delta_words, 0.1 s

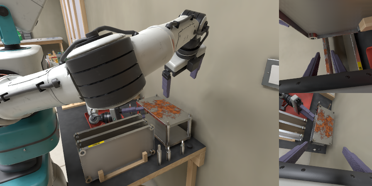R 145 221 603, 5 82 57, 82 -36 44, 128. L -7 448 800, 99 -10 5, 10 99 5, 40. Base. Camera 582, -2 38 92, 100 5 0

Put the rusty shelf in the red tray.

R right 0 tipaway 0 L right 0 B500500500
